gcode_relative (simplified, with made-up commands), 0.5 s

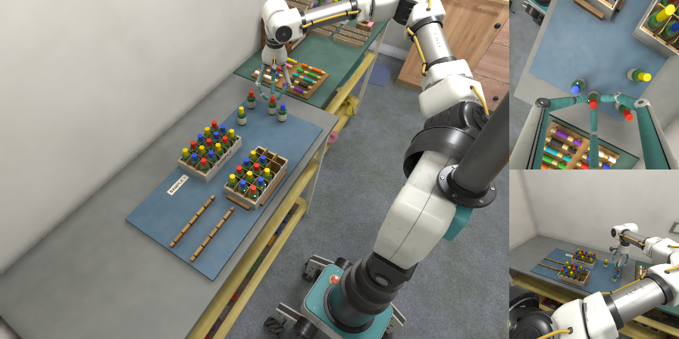R 611 -287 934, 0 0 -100, 100 9 0, 30, tips 0 -21 200, 18 11 200, -19 10 199. Base. Camera 106 448 1666, 38 -47 -80, -78 -62 0

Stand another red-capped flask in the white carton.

G91 G1 X0.8 Y-0.9 Z-7.7 A0.0 B0.0 C0.0 S25.9
M100 (thumb) 0.0 2.6 0.2
M100 (index) -2.7 -1.9 0.4
M100 (middle) 1.4 -0.5 0.1
